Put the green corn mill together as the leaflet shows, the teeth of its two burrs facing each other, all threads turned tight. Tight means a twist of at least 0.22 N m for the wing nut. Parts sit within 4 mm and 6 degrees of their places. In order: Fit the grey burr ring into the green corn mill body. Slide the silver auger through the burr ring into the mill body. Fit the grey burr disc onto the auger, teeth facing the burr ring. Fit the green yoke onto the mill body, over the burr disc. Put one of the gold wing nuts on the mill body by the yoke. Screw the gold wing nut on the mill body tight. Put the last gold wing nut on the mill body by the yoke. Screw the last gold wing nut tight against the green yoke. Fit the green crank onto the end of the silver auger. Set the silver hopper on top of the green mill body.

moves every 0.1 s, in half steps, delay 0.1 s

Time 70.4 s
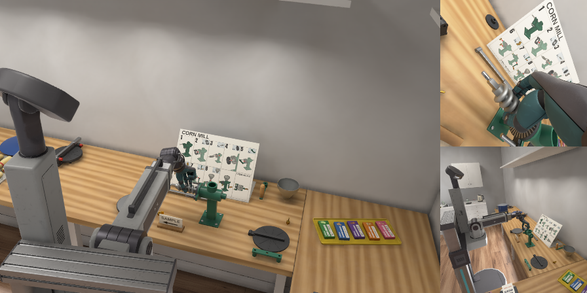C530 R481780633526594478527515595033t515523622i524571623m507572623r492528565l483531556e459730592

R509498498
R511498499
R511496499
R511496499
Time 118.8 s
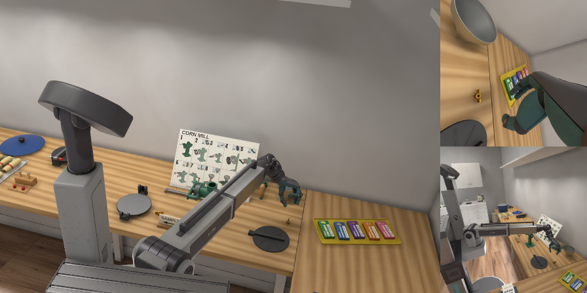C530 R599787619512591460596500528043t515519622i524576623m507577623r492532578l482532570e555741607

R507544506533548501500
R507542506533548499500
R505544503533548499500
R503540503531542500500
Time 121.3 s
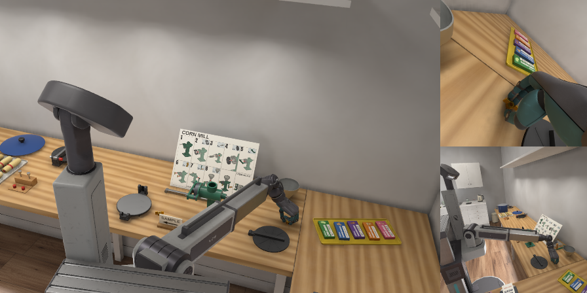C530 R601814623500600500595500469018t515530622i524567623m506559623r492532578l482532570e560761607

Rt500506500i500498501
Rt500501500i500498501
Ri500496500
Ri500494499
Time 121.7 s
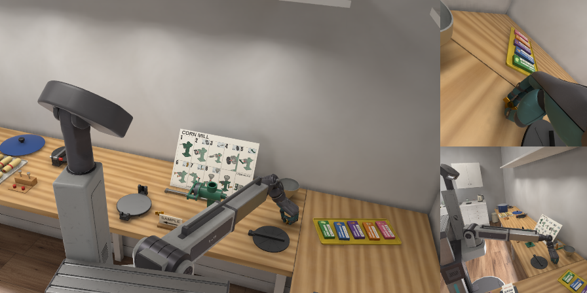C530 R601814623500600500595500469014t515532623i524565623m507557623r492532578l482532570e560761607

Ri500494499
Rt500503500i499499500
Rt501509497i499498499m500496498r500499498l500500499
Rt502516495i499495499m499492497r500499496l501499497
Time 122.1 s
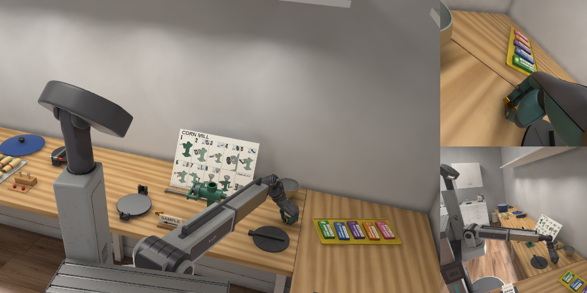C530 R601814623500600500595500469012t515532623i524560622m507557623r492532578l482532570e560761607

Rt502519493i499492498m499490496l502499496
Rt502517493i498491498m499491496r500499496l502499496
Rt501517493i498490497m499490495r500499496l502500496
Rr500499496l501499496
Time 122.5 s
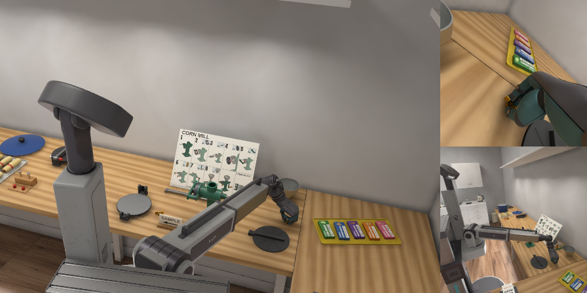C530 R601815623500600500595500469007t515535622i523559622m506555623r492530574l483531565e560761607

Rm500491496r500499496l501499496
Rr500499496l500499496
Rr500499496
Rr500499496
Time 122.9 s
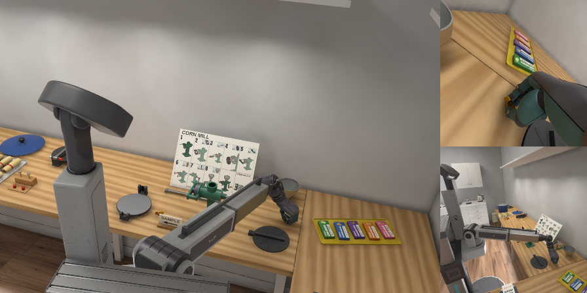C530 R601815623500600500595500469007t515535622i524559622m506555623r492529570l484530560e560761607

R499498502r500499496l501501499
R499486502
R497468505498498499500r500500497l500501499
R493448512492492498500
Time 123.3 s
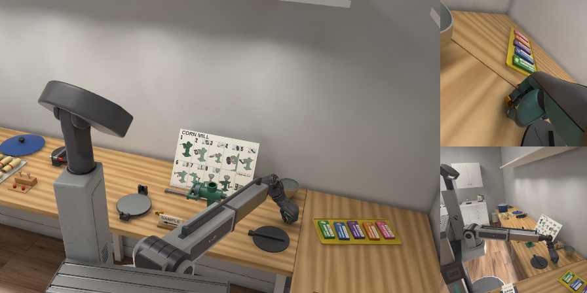C530 R601812623500600500595500469007t515535622i524559622m506555623r492528567l484530558e560758607

R488432522485486496500
R478416536472476495500r500501497
R468402551465468493500
R459398561461464492500
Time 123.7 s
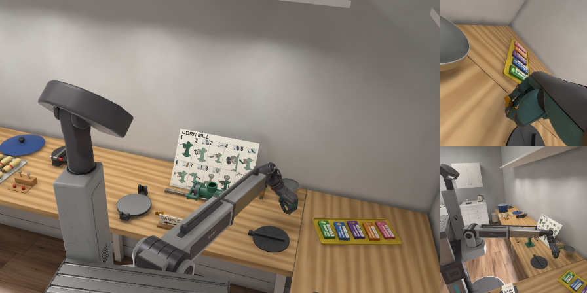C530 R597796628504599484598493484007t515535622i524559622m506555623r492529565l483531557e553745617

R449400567459462489500
R430412566458462489500
R411428563457462491500
R394446554457462491500
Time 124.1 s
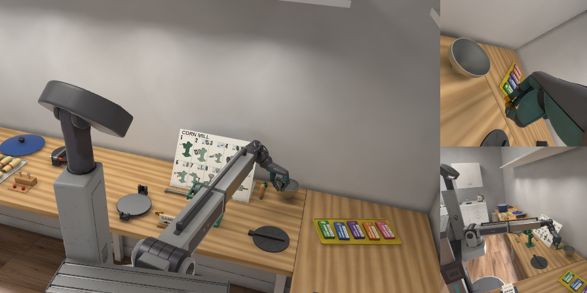C530 R585775641520589458598485516007t515535622i524559622m506555623r493529564l483531557e536733633

R381462549457462491500
R375476543457462491500t500517494l501500500
R372486536459462491500
R371496532459462491500
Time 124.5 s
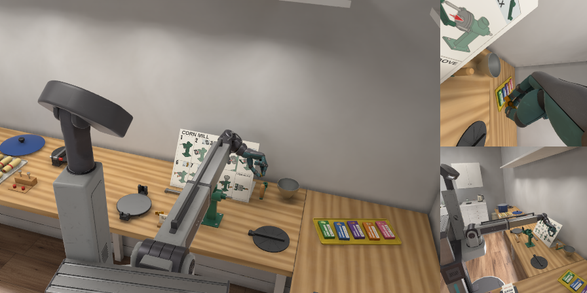C530 R559766651541569441587489547007t515535622i524559622m506555623r493529564l483531557e506733641

R370502529459462491500
R369506525459462491500
R368510521459464491500
R370512515457464491500
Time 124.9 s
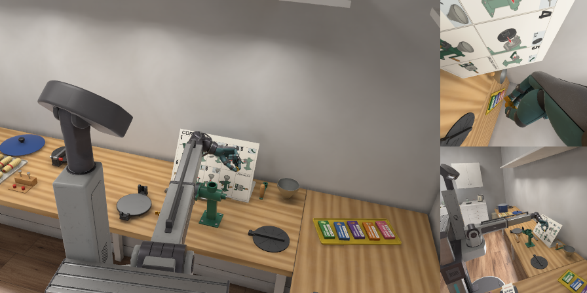C530 R530766657564545438569502572007t515535622i524559622m506555623r493529564l483531556e476740642

R371516511457462491500
R371520503459462491500
R372526492459464491500
R377536479459464491500
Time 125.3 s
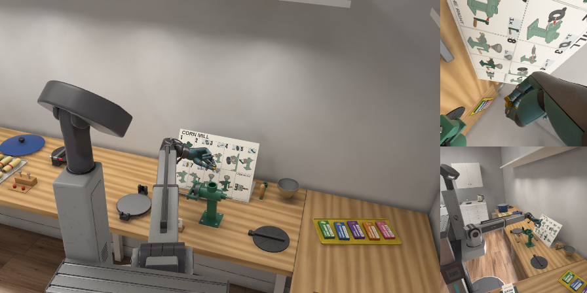C530 R502768659583520448547524585007t515535622i524559622m506555623r493529564l483531556e449748636

R389544466460464493500
R411548453464470495500
R439544448471476494500
R485532457484486498500
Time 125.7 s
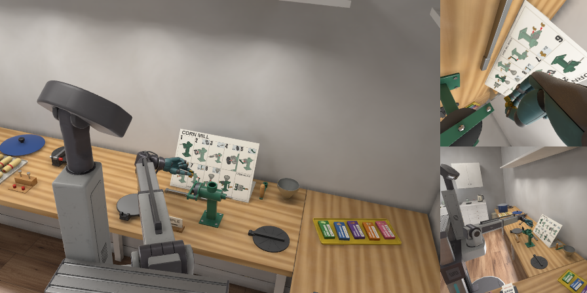C530 R479777652595502468528546584007t515535622i524559622m506555623r493529564l483531556e431758621

R521516468496496501500
R525506486
hold
hold
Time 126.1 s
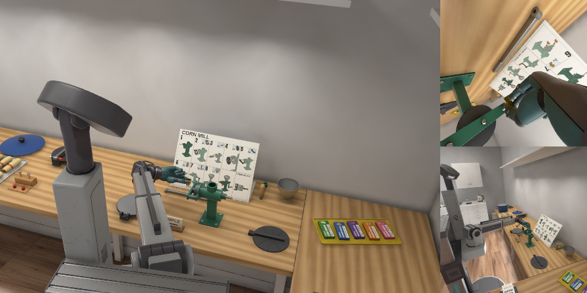C530 R480781646596500472524550583007t515535622i524559622m506555623r493529564l483531556e433760616

Rt499517493r499500499
hold
hold
R504500499
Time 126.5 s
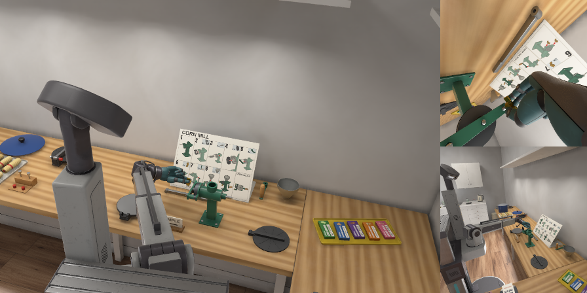C530 R480781647596500472525550583007t514535622i524559622m506555623r492529564l483531556e433760616

hold
R504500501
hold
hold
hold
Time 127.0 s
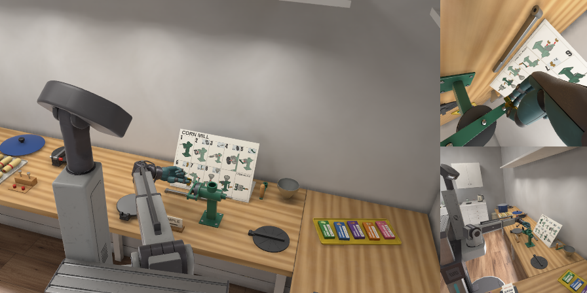C530 R481781646596500472525550583007t514535622i524559622m506555623r492529564l483531556e434760616

R505498497499496498500
R507498496499492496500
hold
R504500501500498500500
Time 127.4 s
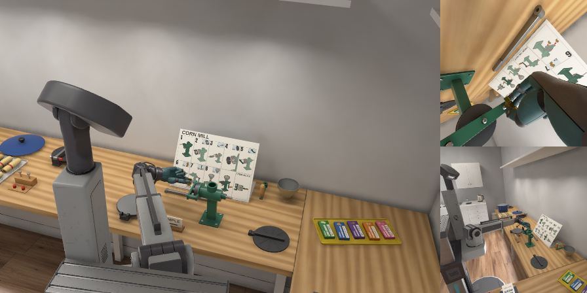C530 R481780646597498475523549584007t514535622i524559622m506555623r492529564l483531556e434760613

R502500501
hold
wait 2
R504500501500498500500
R506500500500496500500t501517493l500500501
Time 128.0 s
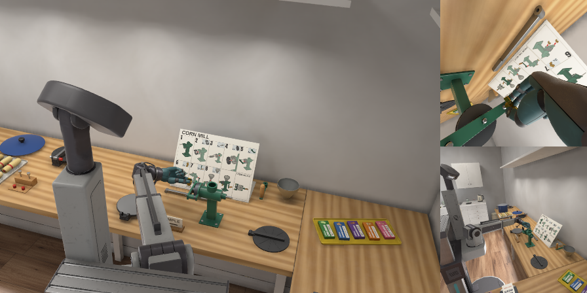C530 R481780646597498476522550584007t514535622i524559622m506555623r492529564l483531556e435760613

R509500498
R511500499
R511500499
R509500498
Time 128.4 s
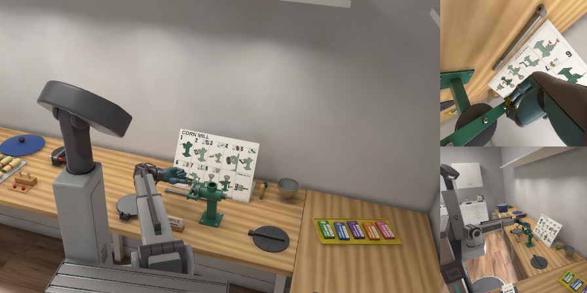C530 R483780646597498477521550584007t514535622i524559622m506555623r492529564l482531557e436760612

R509500498
R511500499
R511500499
R509500498
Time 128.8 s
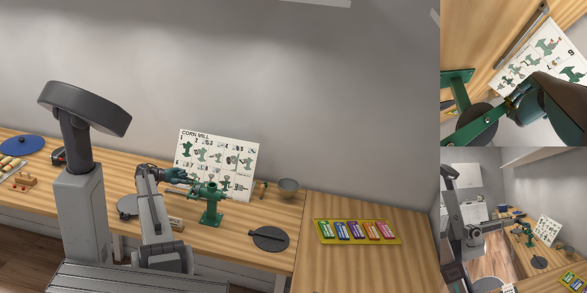C530 R485780645597498477521550584007t514535622i524558622m506555623r492529564l482531557e437760611

hold
R506500500
hold
hold
R502500501
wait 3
R502500501
Rt502517494m499490495
hold
hold
R504500499t501512496i499494499m500493497l501500500
R506500500499498502500t500504499i500498500m500498499r500500499l501500500
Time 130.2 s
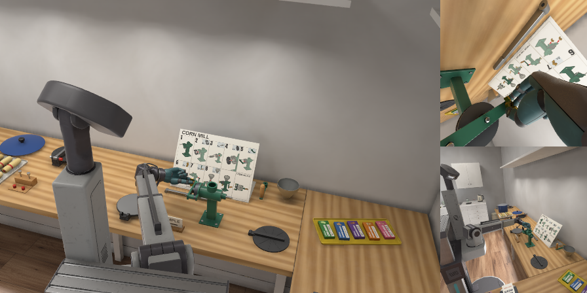C530 R485780645597498477521550584007t514535622i524559622m506555623r492529564l482531557e437760611

R504500501501498502500t500499500i500501500m500501500r500500501l500500501
R501502502501498504500r500500501l500500501
R499502504501496504500t500500499i500501500m500501500r500500499
R497502505501494504500t500500499i500501500m500501500r500500499
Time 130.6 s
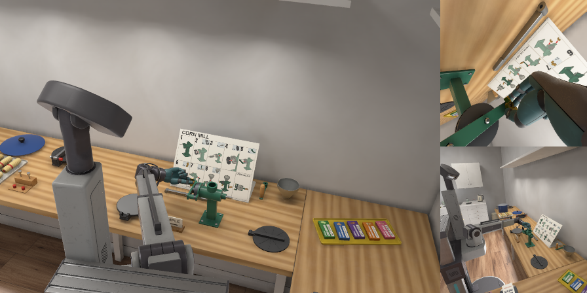C530 R484781645598501479518550585012t514531622i524560622m506557623r492529565l482531557e438760610

R494502507502494507500t500498499i500504500m500503500
R494502509502496507500t501495499i500508500m500509500r500500503l500500502
R494502509500496506500t501492500i500512501m500513500r499501506l500500508
R497502505500496506500t501489500i500513501m500514500l500500506
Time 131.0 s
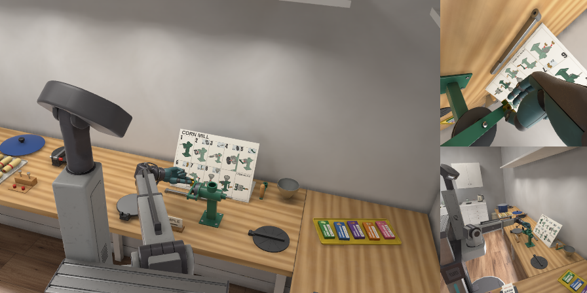C530 R482781647598505483512549586026t515526622i524568623m506566623r492529568l482530560e437758610

R499500502i500512500m500512500l500501508
Rr500501503
Ri500502499r500501503l500502506
Ri500499500r500501503l501501504
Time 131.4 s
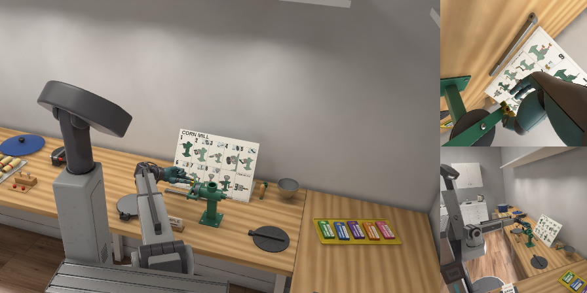C530 R482781647598507484511549586046t515517622i524579623m506577623r492531574l481532568e437757609

R502502501r500501503
R502512499l501501502
R501522496r500500502
R503532503t500501500
R508536517
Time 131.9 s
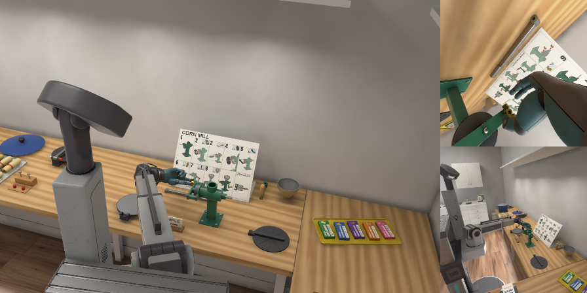C530 R482785647598507484511549586046t515517622i524578623m506577623r492531578l482532570e437761609

R512526532
R513508543
R514486541t500502500
R512468532
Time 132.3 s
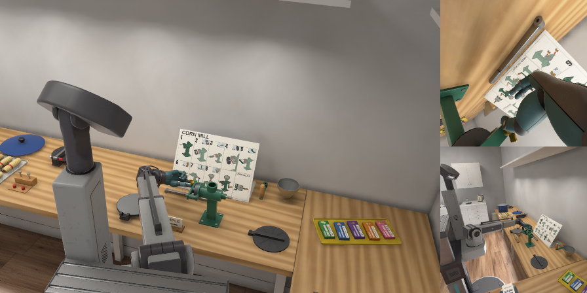C530 R484789654598507483511549586048t516515622i524578623m506578623r492531578l482532570e439763617

R507456512t497504500
R503454490500498500500t495503500
R496466470t494499500
R493484457t495496500
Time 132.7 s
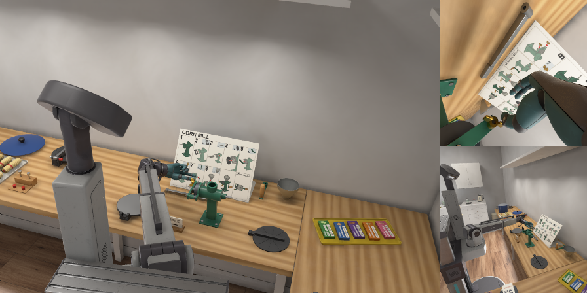C530 R484780655598507484511549587040t516523622i524578623m506578623r492531578l482532570e439756615

R493506457
R493528465t499494501
R496542484t502495501
R503546503t503496501
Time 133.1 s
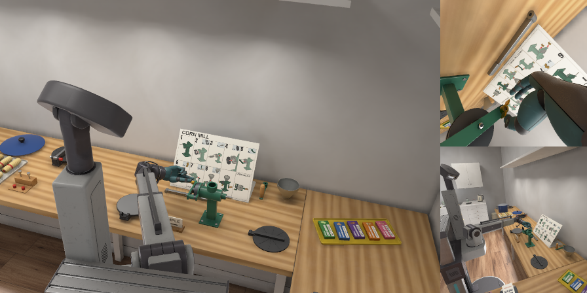C530 R482783647599507484510549587044t510518622i524578623m506578623r492531578l482532570e438760609

R510538525t505498501
R514524539t506501500
R515498543t505504500
R514478541t503506499
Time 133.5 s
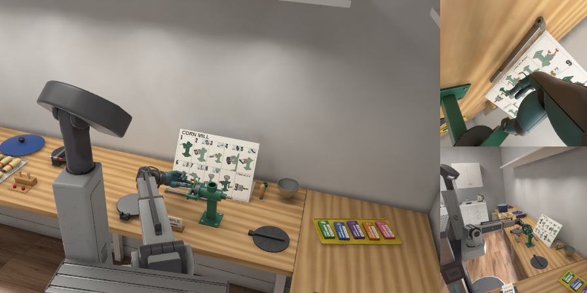C530 R484789651598506484511549586051t514511623i524578623m506578623r492531578l482532570e439765613

R510462525t500507499
R505454503t496507499
R499458481t494504499
R495470464t492499500
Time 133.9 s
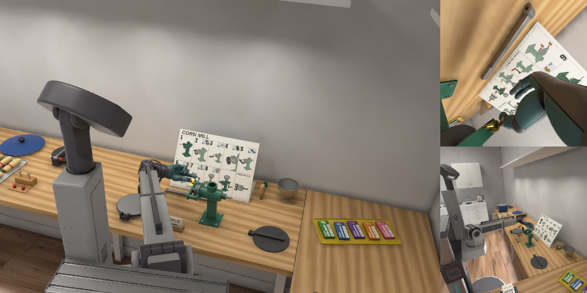C530 R485781656598507484511549587040t520523621i524578623m506578623r492531578l482532570e439757616

R491492456t494495501
R491514456t496493501
R495534472t499492501
R501546490t501493501
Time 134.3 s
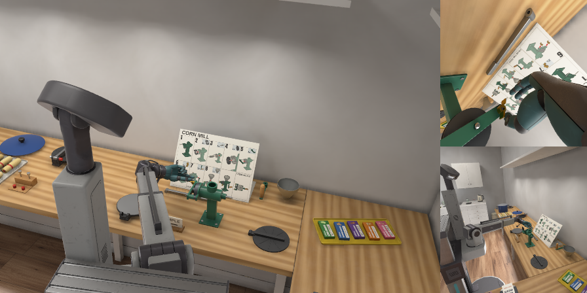C530 R483781647599507484510549587042t511521621i524578623m506578623r492531578l482532570e438759609

R507544514t503495501
R512532532t505498501
R514512541t505501500
R515492543t504503500
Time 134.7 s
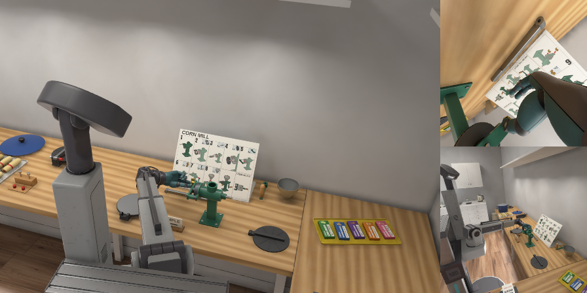C530 R484789651598506484511549586051t514512623i524578623m506578623r492531578l482532570e439764614

R512472534t502506499
R507456519t498507499
R502454494t494506499
R498460475t492501500
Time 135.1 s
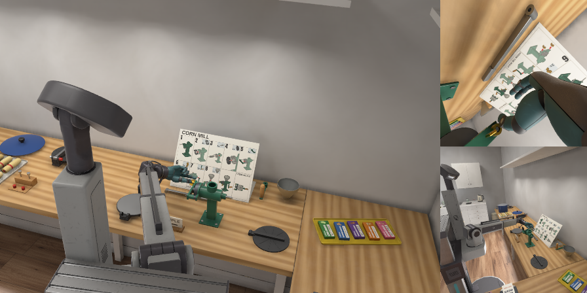C530 R485783656598507484511549587042t521520622i524578623m506578623r492531578l482532570e440758617

R494480459t493497500
R492500454t495495500
R494522461t497493501
R496540476t500493501
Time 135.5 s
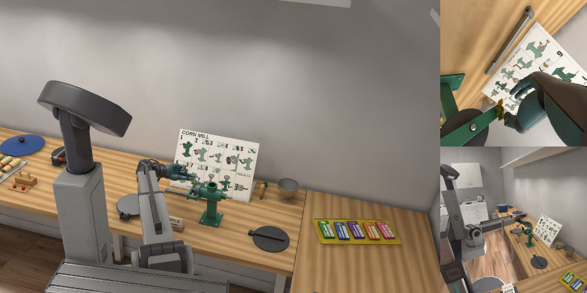C530 R483780648599507484510549587041t511521621i524578623m506578623r492531578l482532570e438757609

R502546501t502495501
R509540521t504497501
R513524537t506500500
R515504545t506502500
